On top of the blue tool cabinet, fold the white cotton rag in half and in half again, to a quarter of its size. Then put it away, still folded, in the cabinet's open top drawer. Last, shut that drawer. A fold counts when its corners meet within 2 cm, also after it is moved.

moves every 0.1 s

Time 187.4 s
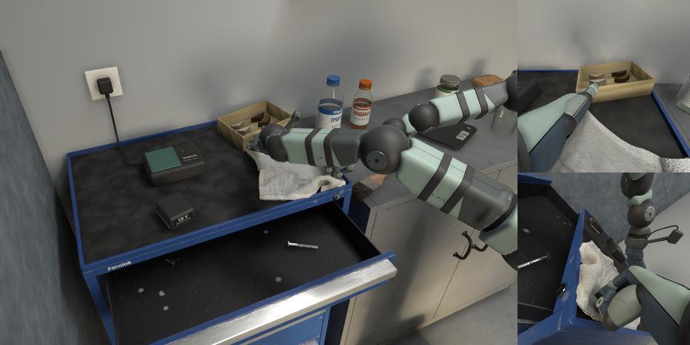C538 R544667460472596502404472505000t518537568i514544606m505536562r492534556e648605462 L509661487549572548577489437023t546413563i522382584m503374589r485378581e555606404

R509508493499499495500i502486495 Lm501496494
Ri503485494
Ri503484494 Lm500496493
Ri503484494 Lm500495492
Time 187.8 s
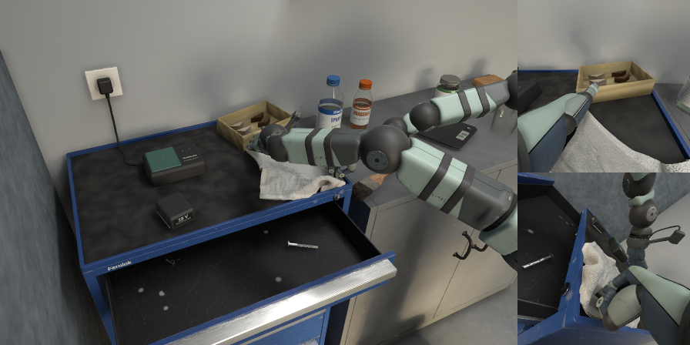C538 R545667460474597502404474505000t518537568i514542605m505536562r492534556e649604462 L509661487549572549577490437023t546413563i522382584m504374590r485378581e555605404

R505508496 Lm500495492
R507509495500499496500i503486494 Lm500495491
R510509493499499495500i503487494 Lm500495490
R510510492499499494500 Li500498497m500494489
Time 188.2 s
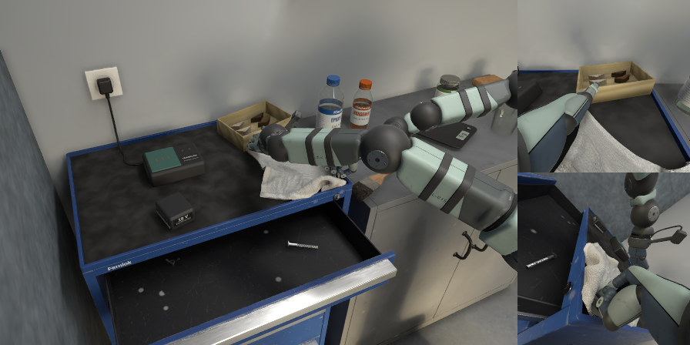C538 R546667459476597502403476505000t518537568i514541605m505536562r492534556e649604462 L509661487549572549577490437022t546413563i522382584m503375587r485378581e555605404

R510512492499499494500i503487494 Lm501492489
R509514494500500495500 Lm501495494
R507517496500500496500i501493496 Lm500501505
R506520496i501495498 Lm500503507
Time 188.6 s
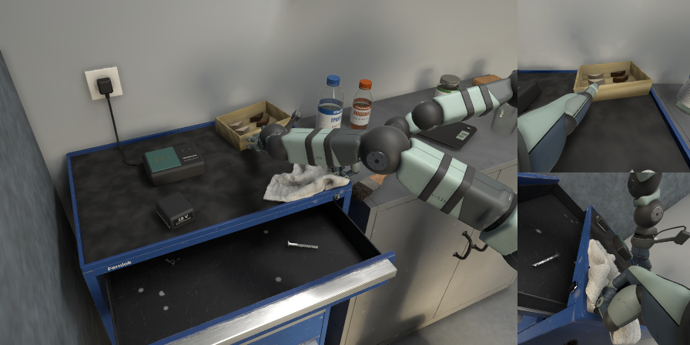C538 R547667458479598502402479506000t518537568i516531601m505536562r492534556e649602461 L509660487549572548577490437026t546413563i522382584m504367581r485378581e555606404

R506522497i501497499 Lm500504507
R506523496 L500500503m500503503
L498501506
R504523497i500498499 L496501507
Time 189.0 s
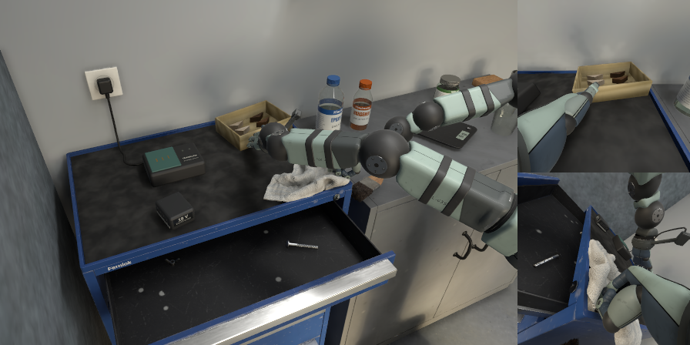C538 R548667458479598501402479506000t517535568i516532601m505536562r492534556e648603461 L508660488549572548577490437024t546413563i522382584m504372586r485378581e554608404

L495501506
Ri500499500 Lm500500501
Ri500501500 Lm500499500
Ri500502501
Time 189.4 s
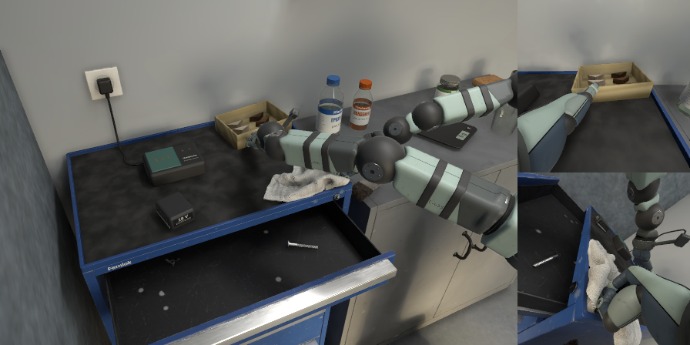C538 R547667458479598501402479506000t518536568i516531601m505536562r492534556e648603461 L507660489549572548577489437024t546413563i522382584m504371586r485378581e553612404

hold
Ri499504502 Lm500499498
Ri498509503
Ri498510504 L499501501
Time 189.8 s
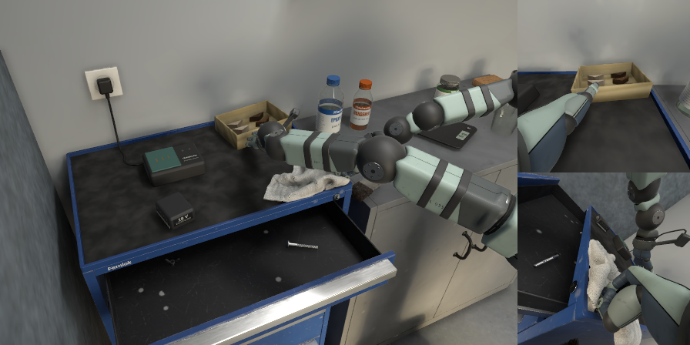C538 R548667458479598501402479506000t517536568i516533602m505536562r492534556e648603461 L507660489549572548577490437024t546413563i522382584m504372587r485378581e553612404

Ri498510504 L498501502m500499498
Ri498510504 Lm500499499
Ri498511504 Lm500498497
hold
Ri498510504
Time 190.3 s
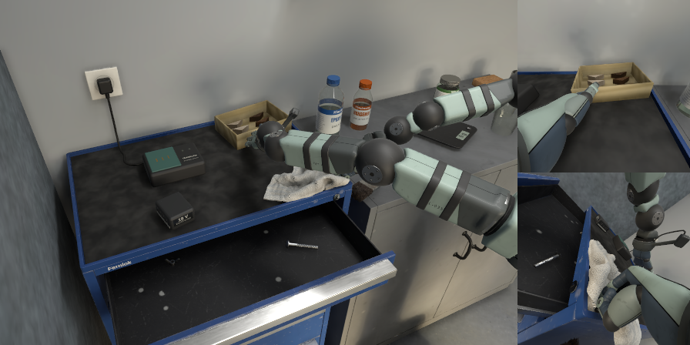C538 R548667458479598501402479506000t518536568i516534602m505536562r492534556e648603461 L507660490549572548577490437024t546413563i522381584m504373588r485378581e553613404

Ri498511504 Li500500499
R503519497i497512504 L501500499
R503512497 L503499496
R503503497500499497500i497513504 L505497493i500497496
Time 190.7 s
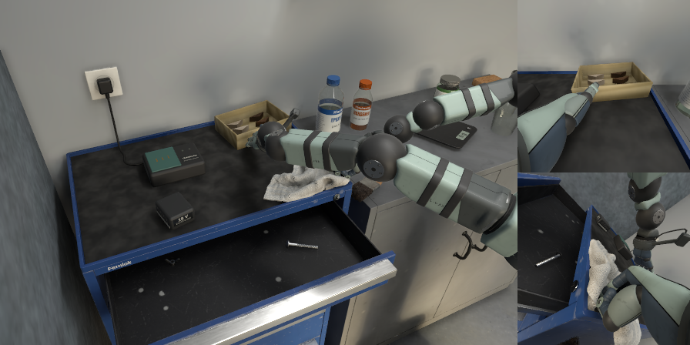C538 R548667457481598501402481505000t518537568i515536603m505536562r492534556e649602460 L508660489550572548577489437023t546413563i522383586m504373588r485378581e554610404

R502493497i497514504 L506494491499500501500
R502481498i497514503 L508492491499500502500
R503469499i498507502 L509490492498500503500
R509464500500501501500i500497499 L510488492497499505500
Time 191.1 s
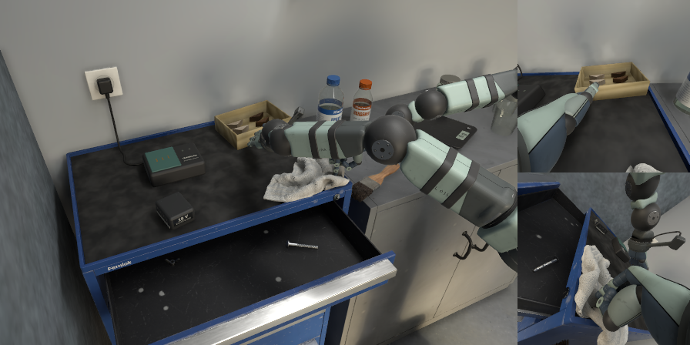C538 R548660457483598501402483505000t518537568i513548607m505536562r492534556e650597459 L509658486548574547577490437023t546413563i522382585m504373588r485378581e557600404

R516465501500503500500i501493498 L509487493497499507500e515481508
R526468503500506500500i501495499 L507488494496499507500
R536472505500508500500i501496499e529474512 L506489495495499507500
R544473506500510500500e535474514 L507489494495499509500
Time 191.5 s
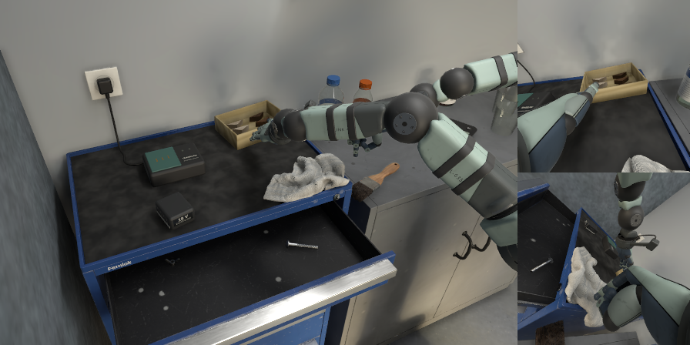C538 R560645459482598503403482515000t518537568i514541605m505536562r492534556e660586462 L512653483538582543579495439023t546413563i522382585m504373588r485378581e565590406

R549475507500511500500e538474511 L509490493494499510500
R551477507500510500500 L510493492493499512500
R549481508500509500500 L510496492492499514500
R549487509500509500500 L511498492492498515500
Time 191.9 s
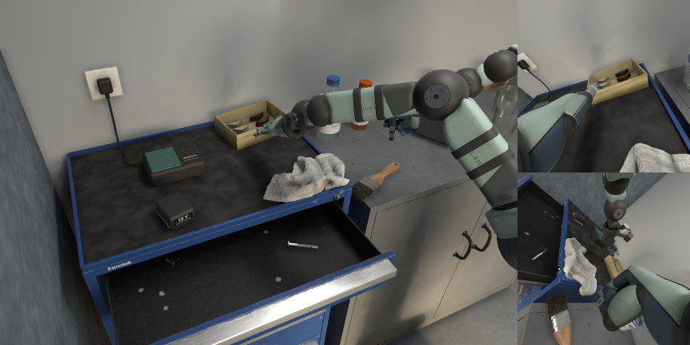C538 R582636463482598506406481529000t518537568i515540605m505536562r492534556e678575466 L515651480520592534580504441023t546413563i522382585m504373588r485378581e577582411

R549490509500509499500 L511498493491498515500
R549491510499509499500 L511498493491498516500
R549492510499508500500 L511498492491498516500
R550493510500508500500 L512499492491498516500
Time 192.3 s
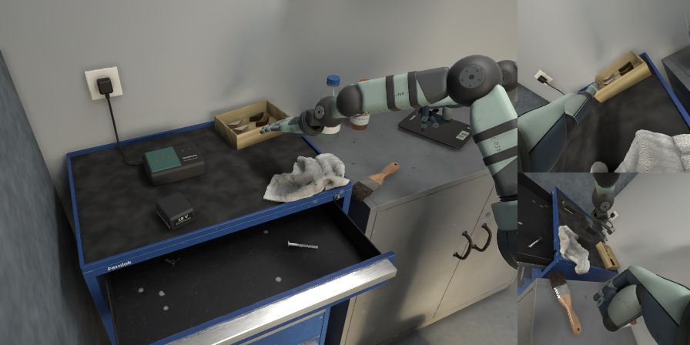C538 R603632468483598507411482541000t518537568i515540605m505536562r492534556e696569467 L519650476497598521580515442023t546413563i522382584m504373588r485378581e593578418

R550492510500508499500e542499502 L512499492490498515500e533501511
R538494507500506499500 L509499493492499512500e522500506
R517497502
R503500499
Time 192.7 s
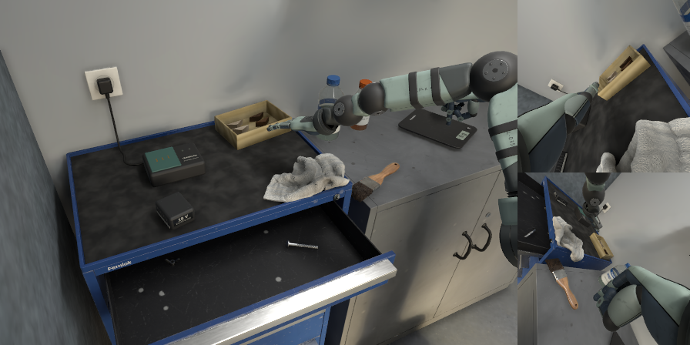C538 R616630470484598508414482547000t518537568i515540605m505536562r492534556e710569468 L522650474483598512578521441023t546413563i522382584m504372588r485378581e604578421

L498502499
hold
hold
hold
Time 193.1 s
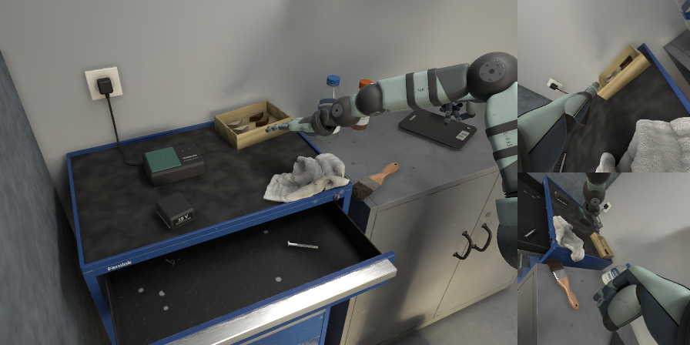C538 R615631470485598508414483547000t518537568i515540605m505536562r492534556e710569467 L521651474484598512578521441024t546413563i522382584m504372588r485378581e604578421

R501499499 L502498498
L502498498
hold
hold
hold
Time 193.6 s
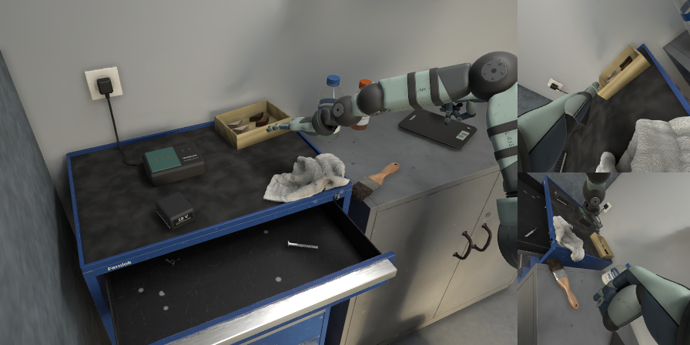C538 R615630470485598508414483547000t518537568i515540605m505536562r492534556e709569467 L522650474484598512578521441024t546413563i522381584m504372587r485378581e604577421

Li500499499m500499498
Lt502507505i495515513m499516512r500506506
Lt499517510i492543524m499554518r502538520
Lt490528511i493566520m501582493r505575506
Lt479536503i497558508m502569463r506576473
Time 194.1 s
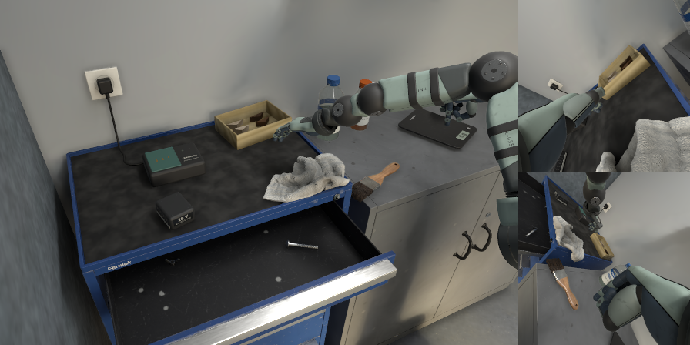C538 R615630470485598508414483547000t518537568i515540605m505536562r492534556e709569467 L522650474484598512578521441000t543428573i514422607m505429604r488420601e604577421

Lt476533496i501536498r504546457
Lt483522495i501512497m500510477r502514468
Lt491510496i500505499m501502494
Lt495503497i500505499m501501496r500500495
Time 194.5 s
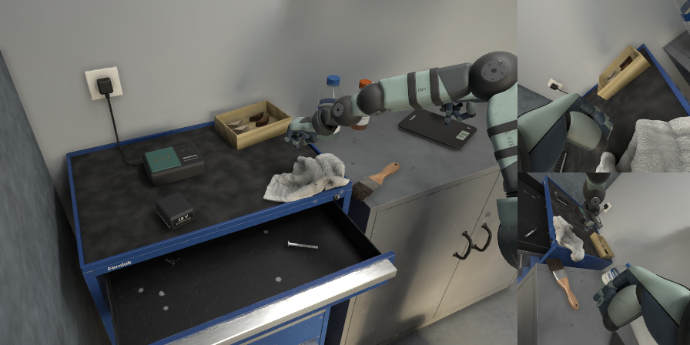C538 R615630470485598508414483547000t518537568i515540605m505536562r492534556e709569467 L522650474484598512578521441000t521460569i515458605m505463565r492466558e604577421

L499506498500499500500t497503499i500503499r500500498
L496520497499498499500t499502499i500501500m500500498e485505500
L495530496498498498500t499501500e477506499
L497530497499498498500e481508501
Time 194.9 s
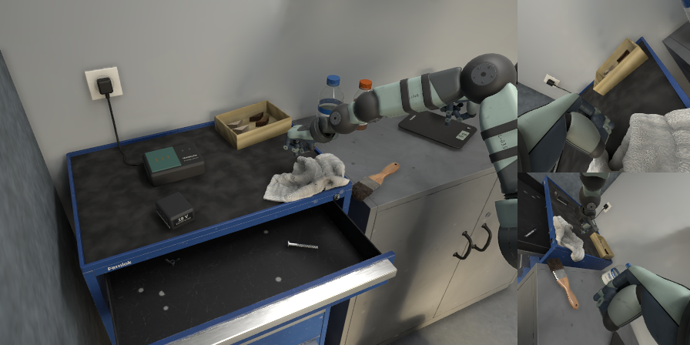C538 R616630470485598508414482547000t518537568i515540605m505536562r492534556e709569467 L520658473485598511580519442000t518463567i515460604m505464563r492466556e599579420

L501524498e488508503
L505518499e491506502
L505513500e492504501
L502509500e493504501
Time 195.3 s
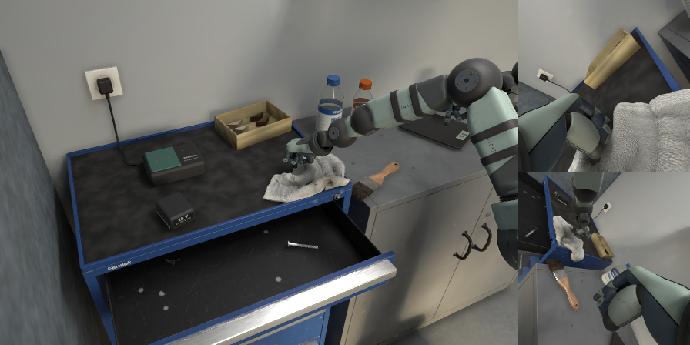C538 R615630470485598508414482547000t518537568i515540605m505536562r492534556e710569467 L521666473485598511580518443000t518463567i515460605m505464562r492466556e595581421

L498506500
L494503500500499500500
L489503501500499501500
L484503502501499502500
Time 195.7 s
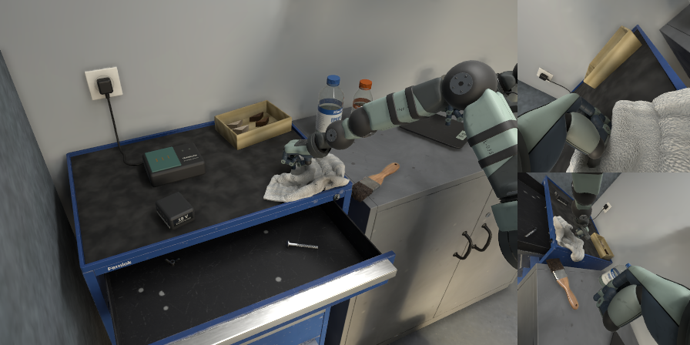C538 R616630470484598508414482547000t518537568i515540605m505536562r492534556e709569467 L519667474484598511581519444000t518463567i515462604m505464562r492466556e593582421

L480503502502499503500
L479503502502499504500i499497501
L478503502502499504500
L478503502502499504500i499496501
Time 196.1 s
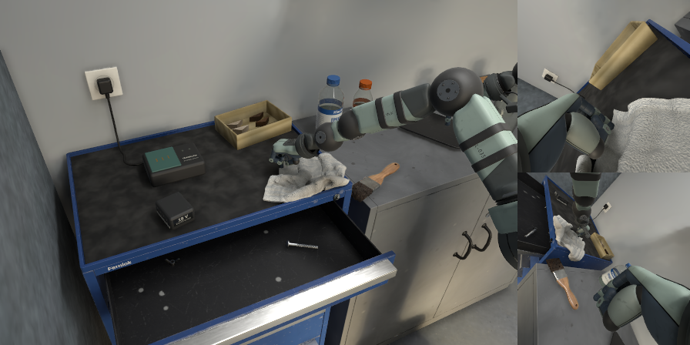C538 R616630470484598508414482547000t518537568i515540605m505536562r492534556e709569467 L510667475479597514580525446000t518463567i515462604m505464562r492466556e588586422

L478503502503499504500i499495502
L478503502503499504500
L478503502502499504500
L478503502502499503500i499495502
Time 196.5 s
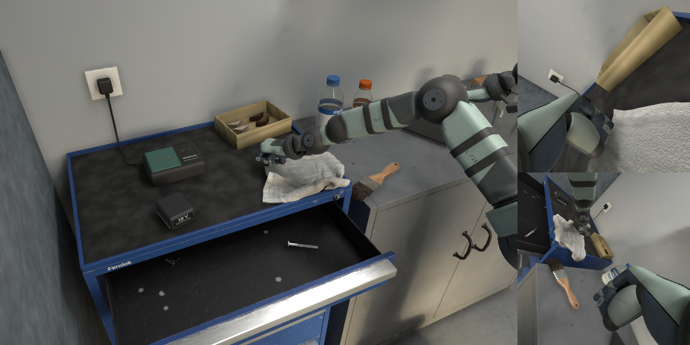C538 R616630470484598508414482547000t518537568i515540605m505536562r492534556e709569467 L502667477474595517579531448000t518463567i515461604m505464562r492466556e582591422

L479503502502499503500
L479503502502499504500
L479503503502499504500
L478503502502499504500
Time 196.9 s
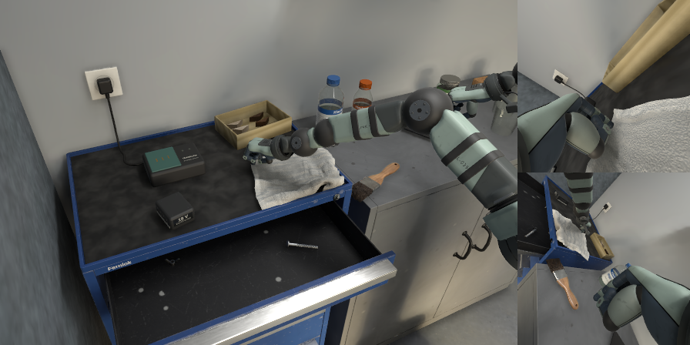C538 R616630470484598508414482547000t518537568i515540605m505536562r492534556e709569467 L491667478468592520578538451000t518463567i514459605m505464562r492466556e577596422

L478503502502499504500
L479503502503499504500
L480503502503499503500
L480503502502499503500
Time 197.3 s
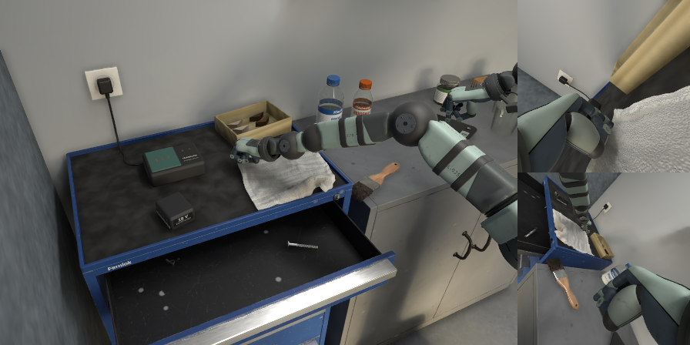C538 R616630470484598508414482547000t518537568i515540605m505536562r492534556e709569467 L482667480462590523577544453000t518463567i514459605m505464562r492466556e572603421

L482503503
L485503502501500501500i499498501
L489503501501500501500
hold
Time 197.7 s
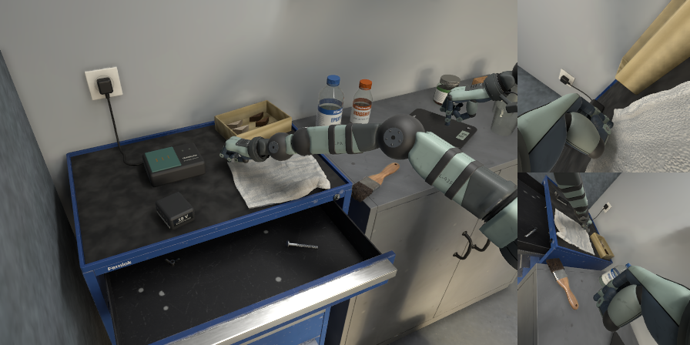C538 R615630470485598508414482547000t518537568i515540605m505536562r492534556e709569467 L475667481460588525576547455000t518463567i514458605m505464562r492466556e567610420

L499503499
Li500499500
hold
Li500501500
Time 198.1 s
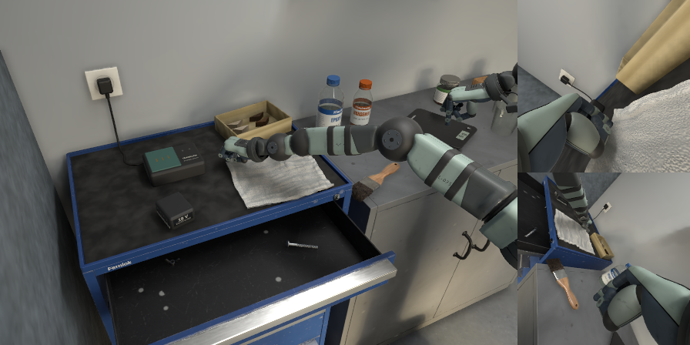C538 R615630470485598508414482547000t518537568i515540605m505536562r492534556e709569467 L474667481459588525576548455000t518463567i514458605m505464562r492466556e567610420

L501500498
L501494497500499499500i500501500
L501488496501497498500
L502484493502494496500i500502500
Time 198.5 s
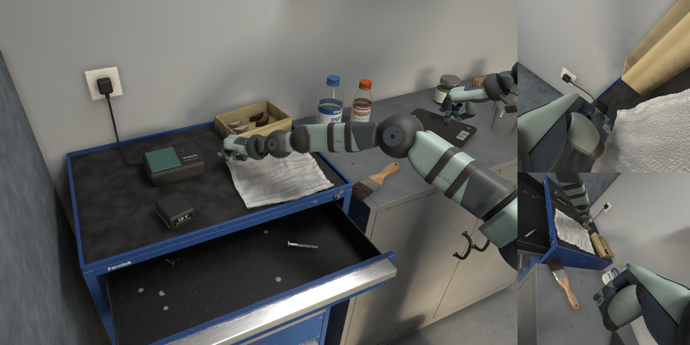C538 R615631470485598508414483547000t518537568i515540605m505536562r492534556e709569467 L474665480461589524578546458000t518463567i514459605m505464562r492466556e567608420

L503482490503492495500
L504483488504490494500
L504484487504488492500
L503485486504488492500
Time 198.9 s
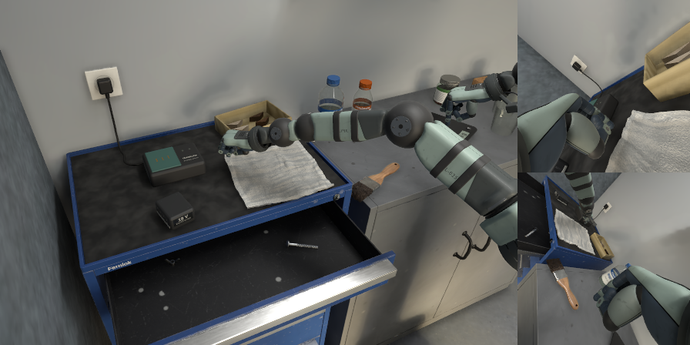C538 R615630470485598508414482547000t518537568i515540605m505536562r492534556e710569467 L475658475467591524588539473000t518463567i515460604m505464562r492466556e569601418

L502485485505487492500
L503485484505487491500
L503488488504490493500
L502494493502495497500
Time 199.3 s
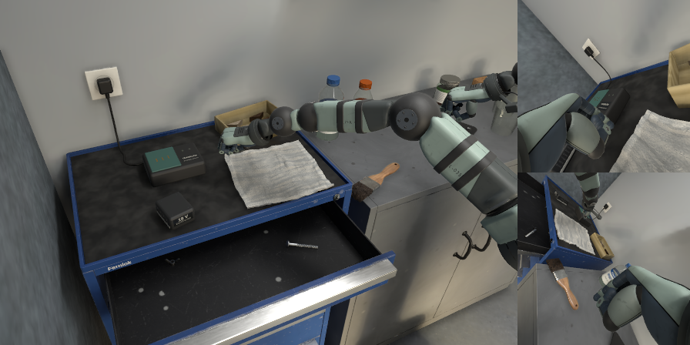C538 R615630470485598508414482547000t518537568i515540605m505536562r492534556e710569467 L476653470473593525595530491000t518463567i515460604m505464562r492466556e570595416

hold
hold
hold
hold
L502498499
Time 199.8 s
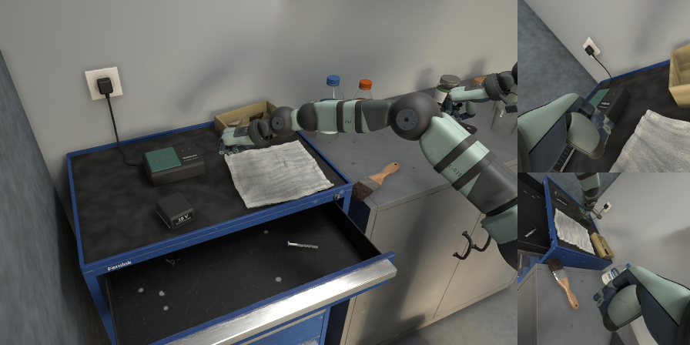C538 R615630470485598508414483547000t518537568i515540605m505536562r492534556e710569467 L476653470473593525595530491000t518463567i515460604m505464562r492466556e570595415

Lt500500506i499494502
Lt499506523i498479504
Lt496525535i498464502
Lt496541529i500465499
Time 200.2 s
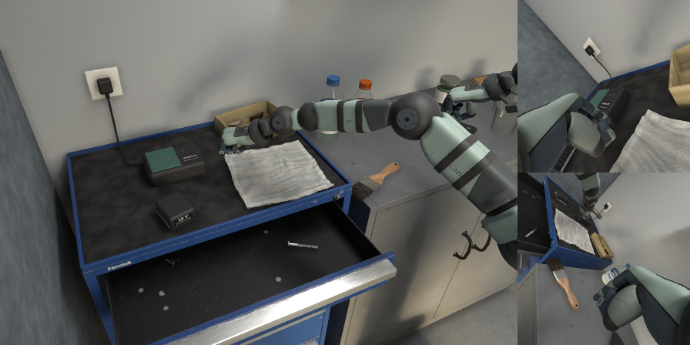C538 R615630470485598508414483547000t518537568i515540605m505536562r492534556e710569467 L476653470473593525595530491005t516469590i512440608m505464562r492466556e570595415

Lt496541513i500471496
hold
Lt500512498
Lt500504499
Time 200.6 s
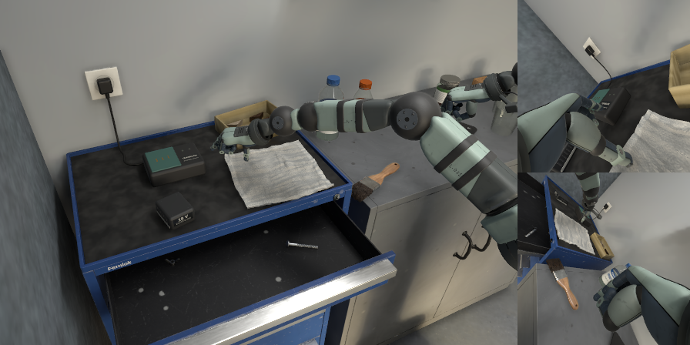C538 R615630470485598508414483547000t518537568i515540605m505536562r492534556e710569467 L476653470473593525595530491058t512509604i513414605m505464562r492466556e570595415

hold
hold
R507500501 L503500497500496497500t500499500i500501500
R513500503 L505502494500492494500t500496501i500505501
R518499504 L507502494501490494500t500493501i500507501
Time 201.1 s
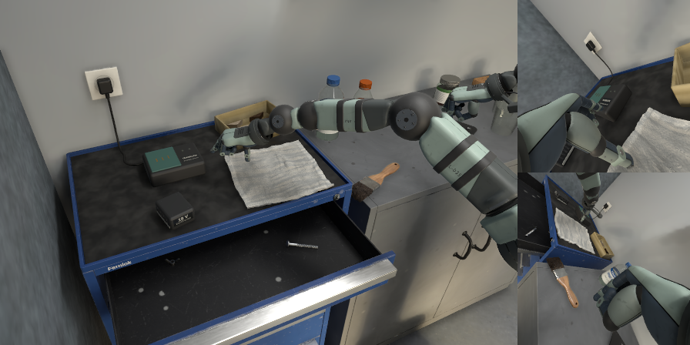C538 R617631471485598508414483547000t518537568i515540605m505536562r492534556e712569468 L477653469476594523597526496056t513509604i513417606m505464562r492466556e570595416

R521499505 L507502494501490494500t500491501i500508500
R521499506 L507502494500491493500t500490501i500506499
R520500505 L506502493500491493500t500489500
R517500504 L505502493501490493500t500489500i500504499
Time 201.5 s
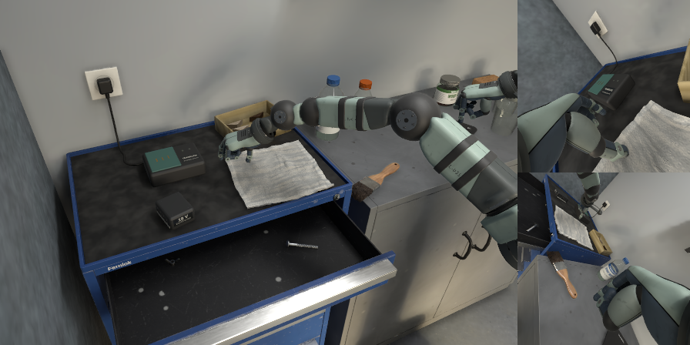C538 R625630473484598508414482547000t518537568i515540605m505536562r492534556e721572469 L479655467481596521598517509041t513499605i513426606m505464562r492466556e570596416

R514500503 L505503493501490493500t500490500i500507500
R509500501 L505502493501491493500t500491500i500510500
L506502493500491493500t500492500i500511500
L506503492500490494500t500492500i500505500
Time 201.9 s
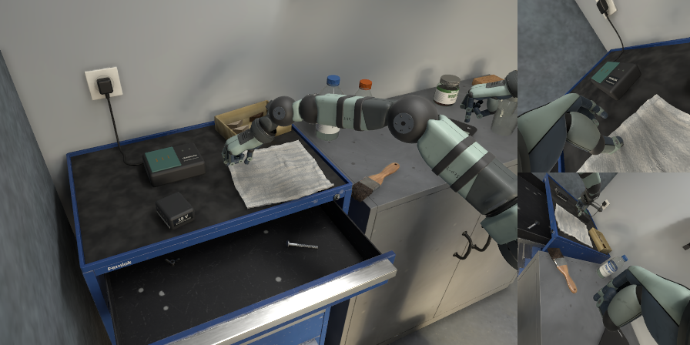C538 R630631475484598508414482547000t518537568i515540605m505536562r492534556e726573469 L481656464488597521597507523025t513487605i513435606m505464562r492466556e569597417

R500499499 L505503493500491494500t500498500i500505500
L504501496500495496500t500497500
Lt500496499i500507499
Lt500498500i500501500
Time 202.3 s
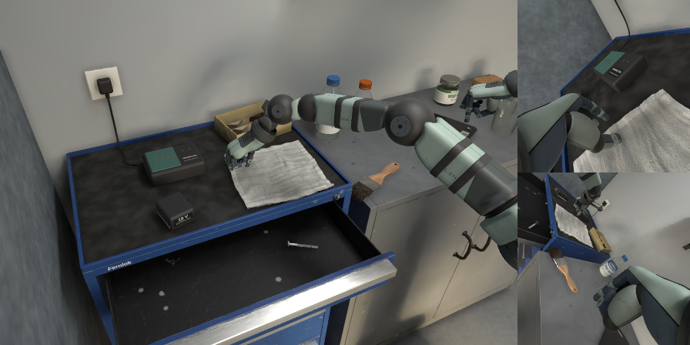C538 R630631475485598508414483547000t518537568i515540605m505536562r492534556e725573469 L483657462494598520594500533015t513481605i513442606m505464562r492466556e569599417

Li500499500
L501499499
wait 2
R500499500
hold
